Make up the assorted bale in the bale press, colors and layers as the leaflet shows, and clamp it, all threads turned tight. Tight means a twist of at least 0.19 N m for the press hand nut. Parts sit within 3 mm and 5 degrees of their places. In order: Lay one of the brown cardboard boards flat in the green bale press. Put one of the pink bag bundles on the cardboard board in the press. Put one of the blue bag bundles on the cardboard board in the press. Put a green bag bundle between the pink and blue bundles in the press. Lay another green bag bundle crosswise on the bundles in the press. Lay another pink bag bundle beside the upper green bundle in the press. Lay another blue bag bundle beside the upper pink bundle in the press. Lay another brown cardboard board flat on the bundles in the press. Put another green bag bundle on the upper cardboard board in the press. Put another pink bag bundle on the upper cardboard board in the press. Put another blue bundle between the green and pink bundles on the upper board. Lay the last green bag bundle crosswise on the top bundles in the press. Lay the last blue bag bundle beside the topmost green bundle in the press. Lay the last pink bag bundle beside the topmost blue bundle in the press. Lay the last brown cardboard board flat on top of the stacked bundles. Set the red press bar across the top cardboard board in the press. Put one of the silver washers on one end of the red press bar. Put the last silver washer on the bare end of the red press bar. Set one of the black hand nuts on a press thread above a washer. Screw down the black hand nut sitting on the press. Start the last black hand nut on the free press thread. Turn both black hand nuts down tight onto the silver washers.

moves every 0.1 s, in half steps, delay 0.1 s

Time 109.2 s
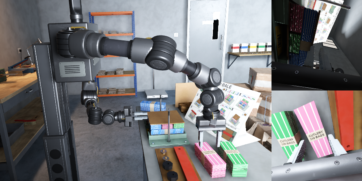C515 R581622465500600500400500500062e528520455 L518617546600499499499400500013e425604600

L509446549492582484500
L512440556496596487500e609448778
L511436564505602493500e633398773
L510436569518604500500
L507438577532600511500
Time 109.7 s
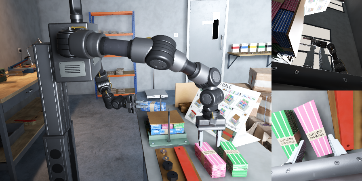C515 R581622466500600500400500500062e528520455 L519603558575490435493400506013e441597654

L506444584547588519500
L508446592561576523500
L510450596570560528500
L513450603580546530500
L518448609588530530500
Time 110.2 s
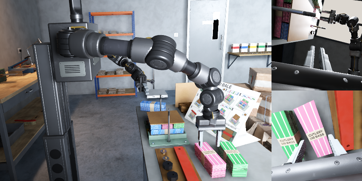C515 R580622466500600500400500500062e528520455 L521591579521535409503406465013e470553691

L521448615595516529500
L526446619601502524500
L527444618603494518500e613350439
L528444611598488514500e608332420
L524446598588486510500e588332412
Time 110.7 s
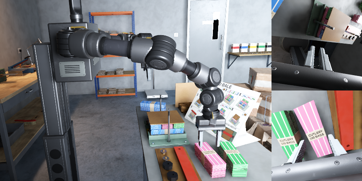C515 R580622466501600500400501500062e528520455 L525579606502591459514459410013e492519689

L518456576569488504500e561366421
L511468550546490502500e537408439
L504484527525494501500e519450466
L502494513
hold
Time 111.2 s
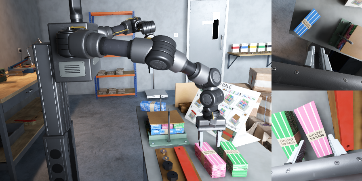C515 R580622466501600500400501500062e528520455 L528571619500600500523499403013e505491674

hold
hold
B506500500
B519500500
B534500500
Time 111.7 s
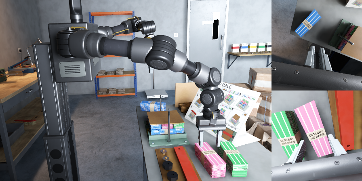C515 R581622466501600500400501500062e528520455 L529570619501600500523500403013e506491673

B545500500
B549500500
B543500500
L497498499 B531500500
B515500500
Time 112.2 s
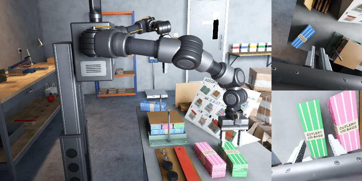C515 R606624467500600500400500500062e550520455 L555572620499600500523500403013e528491674

hold
hold
hold
hold
hold
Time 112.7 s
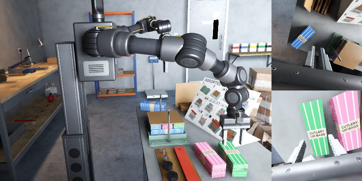C515 R605621466501600500400501500062e553519453 L552570620501600500523500403013e531490675

L523510502499500503500
hold
hold
hold
hold
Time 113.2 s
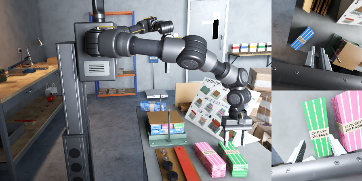C515 R608623467500600500400500500062e554520456 L556572620500600500523500403013e531491674

hold
R500518496500502500505
R498538492501506502500e496534496
R496550491
R495546494
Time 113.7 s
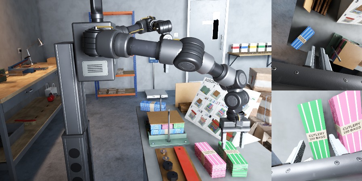C515 R606626466500600500400500503067e553523455 L555571620500600500523500403013e531491674

R495540498
R496536500
R499524503
R503512501
hold
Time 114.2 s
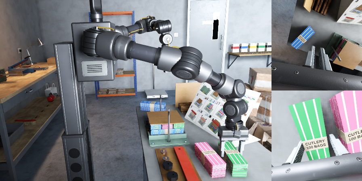C515 R605635466500600500400500503067e552531458 L554571620500600500523500403013e531491674

hold
hold
R497498499500500500480
hold
hold
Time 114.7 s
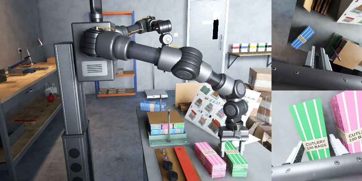C515 R605635465500600500400500503062e552531459 L554571620500600500523500403013e531491674

hold
R500500500
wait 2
R500498500
R500484500500500500495
R500460500 L500500500
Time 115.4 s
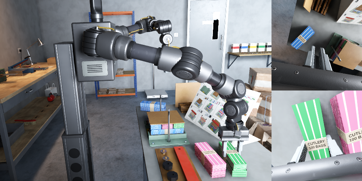C515 R605635465500600500400500503050e552531458 L554571620500600500523500403013e531491674

R500442500
R500438500
R500452500
R498474501
hold
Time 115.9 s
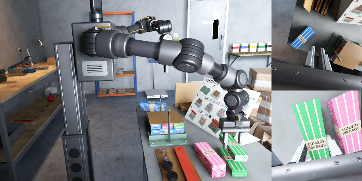C515 R605624465500600500400500503050e552523453 L554571620500600500523500403013e531491674

hold
hold
R500498500
B491500500
B476500500
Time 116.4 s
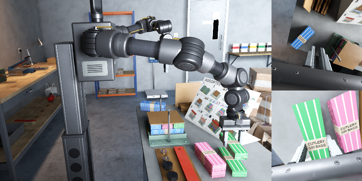C515 R605623465500600500400500503049e552522453 L555571620500600500523500403013e531491674

B460500500
B452500500
B451500500
B459500500
B473500500
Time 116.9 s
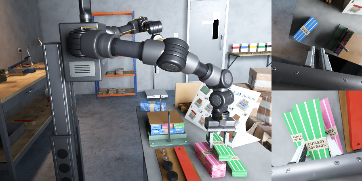C515 R586623465500600500400500503050e533522452 L535571619500600500523500403013e512491674

hold
hold
R516514501499500503500
hold
hold
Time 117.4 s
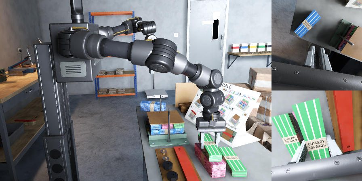C515 R581624465499600500400499503050e527522452 L531572619500600500523500403013e505491673

hold
R493492499
hold
hold
hold
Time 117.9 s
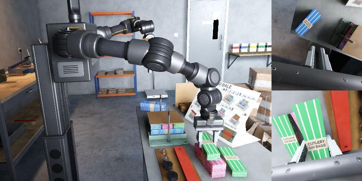C515 R578622464501600500400501503050e526522452 L528570619501600500523500403013e505491673

hold
R487476515500492500500 L487518511500508500540e496500504
R483454533500484500500 L484544521500516500540e489500514
R481432552500476500500 L481576538500524500540e484522526
R479418566500470500500 L481596547500530500540e483548533
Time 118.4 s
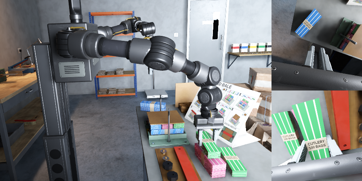C515 R578619467500600500400500498050e527519452 L528575621500600500518500402022e504491674

R474410573500466500500 L477608552500534500531e479568539
R471406577500464500500 L474608551500536500500e477574538
R466412580501462502500 L472608552499534498500e471572537
R465420587501458502500 L474606551499534498500e470568535
R461446597501452502500e504464522 L476606550499534498500e470562529
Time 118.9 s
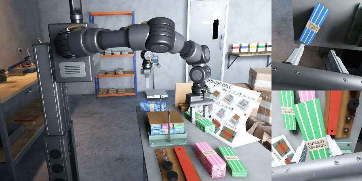C515 R572599484501600500404501471050e526503451 L522599632500600500491500400067e500505682

R459470607500448500500e513472554 L477602547500534500500
R458490613498446501500e517480570 L482584540502528499500
R459494616498444501500 L487558529502520499500
R455498616501444502500 L492530515
R455496616503444501500
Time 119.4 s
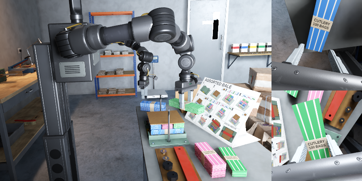C515 R562591509500600499425500434050e529496464 L518621643500600500467500406067e494518687

R455496612502446499500 L499500498
R456494613500444500500
R455494616500444500500
R457494615500446500500e495486598
R456494613500446500500e490486601
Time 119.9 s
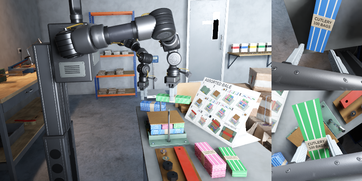C515 R552591537500600500463500407049e531495485 L517622643500600500466500406067e494519688

R458500608500446500500e485492601
R463528592502454499500
R472562570502466499500
R484592539501482502500
R496604515
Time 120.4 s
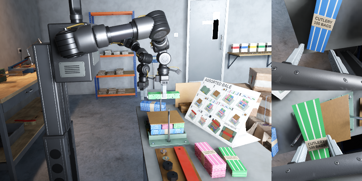C515 R542595561500600500502500400049e529497508 L517622643500600500466500406067e494519688

R500594500
R501570497501500497500
R499536498
hold
hold
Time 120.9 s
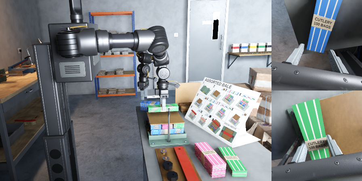C515 R542615563500600500506500400050e529512512 L517622643500600500466500406067e494519688

hold
hold
R499508498
R497518499
R497520499
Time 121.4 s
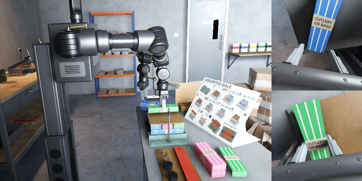C515 R542616562500600500505500400049e529512512 L517622643500600500466500406067e494519688

R500516500
R502508499
hold
hold
R499502498500500500517
hold
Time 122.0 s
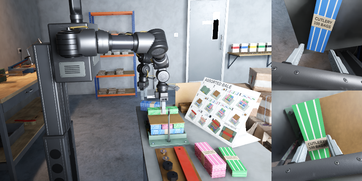C515 R542618562500600500505500400050e528514513 L517622643500600500466500406067e494519688

hold
hold
hold
hold
R501484497500502500500
R504460494500504500500
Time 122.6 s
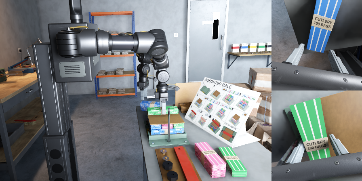C515 R542619562500600500505500400067e529515513 L517622643500600500466500406067e494519688

R514452469500514500500e512458465
R529472428500530500500
R542498392500546500500
R549512378501552502500
R549514378501552502500
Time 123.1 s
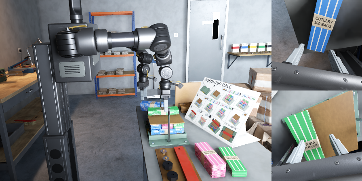C515 R546612551501600500488500401067e531509501 L517622644500600500466500406067e494519688

R549514378500552500500
R546516381497552499500e500512411
R548514380498552501500e495510413
R549512382500552500500e493506419
R548514380500550500500
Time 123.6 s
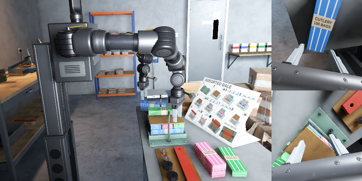C515 R558616522500600500447500415067e533513477 L517622643500600500466500406067e494518688

R550514379499552498500
R549514378500552500500
R548512380500552500500
R546512381500550500500
R547512383500550500500
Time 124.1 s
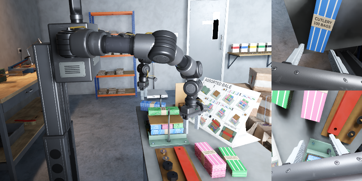C515 R570619493500600500416500445067e529516460 L517622643500600500466500406067e494519688

R548514385500550500500
R541512399499544498500
R532508421497534499500
R519506453497520499500
R510502479500510500500
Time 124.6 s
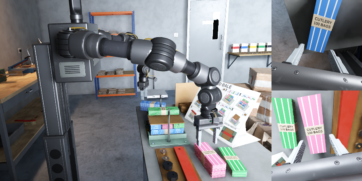C515 R580622468500600500402500480067e527522454 L517622643500600500466500406067e494519688

hold
hold
hold
R500516500
R498534501499502498500
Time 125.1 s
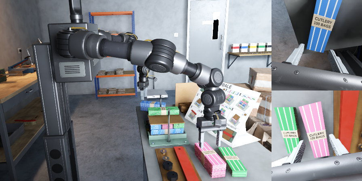C515 R581622465500600500401500484067e527523455 L517622643500600500466500406067e494519688

R498548501
R498546501
R500544500
R500536500
R500522500
